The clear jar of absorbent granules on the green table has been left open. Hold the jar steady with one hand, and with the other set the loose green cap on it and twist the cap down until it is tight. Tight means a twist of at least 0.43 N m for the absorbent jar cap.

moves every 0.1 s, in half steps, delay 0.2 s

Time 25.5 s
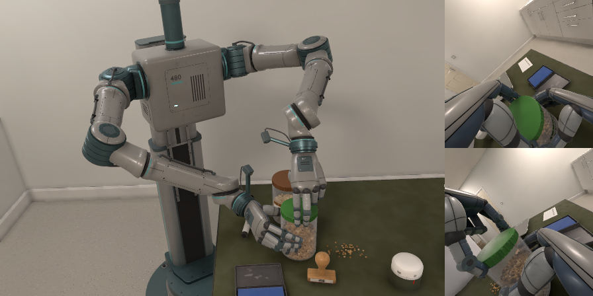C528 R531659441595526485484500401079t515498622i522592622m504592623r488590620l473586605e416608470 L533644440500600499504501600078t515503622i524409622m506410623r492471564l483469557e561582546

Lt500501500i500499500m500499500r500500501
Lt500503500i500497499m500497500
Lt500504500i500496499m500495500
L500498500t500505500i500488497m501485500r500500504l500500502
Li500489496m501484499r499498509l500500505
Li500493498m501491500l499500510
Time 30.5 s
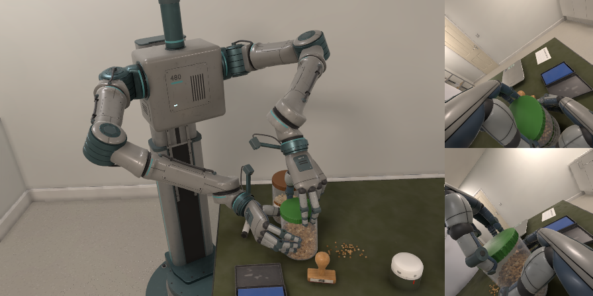C528 R531659440595526483482500402077t516498623i521591622m505590623r488589620l473586605e417608470 L533644440501600499471501596077t517504623i524410622m504412623r492472565l483469557e558577543

R502498499t499496500i500503499m500505500r500505500l500505498 L500500500500500500500i500496499m500495500r500500499
R496494499t498494500i500514496m500513500r500513500l500512495 L502492499500498500500t498503500i500485496m501484500r500499505l500501505
R485492501t498495499i500512496 L502480499500498500500i500487496m502485500r499499506l500501507e501498504
R468490505t499498499i500507497m499508499r500508499 L499460504497498499500i500493498m502490500l500500506
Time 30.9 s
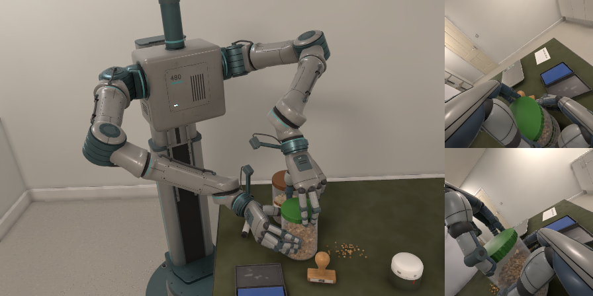C528 R531659440595526484484500401087t517493623i521596621m505595623r488594620l473590604e416607470 L533643440501600499472502596086t517507623i524405622m504407623r492472565l483469557e558577544

R452488508i501500500r500504499l499505497 L498442513493500498500t499501500r500499503l500500506
R438482510i500498501 L495432529484500497500m501500500r500499503l500498507
R429478514 L492432545477500495500t499501499r500499503
R424470513 L491434556473500494500i500501500r500499503l500498505
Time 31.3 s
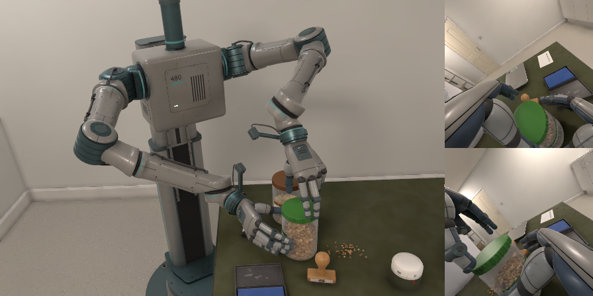C528 R523657441595526485484500401093t515490622i521605618m504605623r488605620l472600599e406604470 L533633441502600494471506596093t516509623i524396619m506394623r492470572l482469565e560572549

R426470512 L489442556471500495500r500499503
R444476508e435486513 L491458543477500495500
R464484506e456496513 L494474527487500498500e515506531
R484494501 L498490511494500500500e506506513
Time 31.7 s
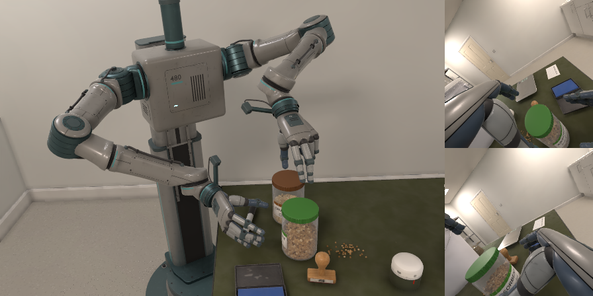C528 R507651444595526484484500401093t515490622i521604619m504605623r488606619l472602598e391600472 L531620452506596474472527592093t515510622i524397619m506394623r492469577l482468570e566568563

Le501502504
hold
R500500500
hold
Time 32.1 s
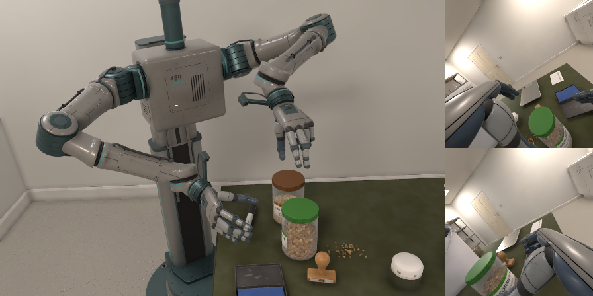C528 R504649445595526485484500401093t515490622i521604619m504605623r488606619l472602598e388600472 L530617455507595469472531591093t515510622i524397619m506394623r492469578l482468570e567569565

hold
hold
hold
hold
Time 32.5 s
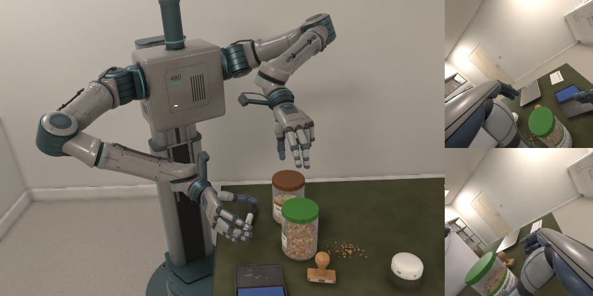C528 R504649445595526485484500401093t515490622i521604619m504605623r488606619l472602598e388600472 L530617455506595470472531591093t515510622i524397619m506394623r492469578l482468570e567569565

hold
hold
hold
